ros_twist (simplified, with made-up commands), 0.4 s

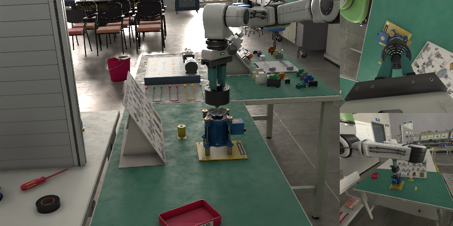R 675 -125 989, -1 0 -100, 81 58 -1, 27. Base. Camera 839 1113 1369, 0 -93 -36, -100 2 -5

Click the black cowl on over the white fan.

twist: {linear: {x: 0.000, y: 0.000, z: -0.052}, angular: {x: -0.01, y: -0.02, z: 0.00}}
gripper: {position: 0.000}
cmd_vel: {linear: {x: 0.000, y: 0.000}, angular: {z: 0.000}}
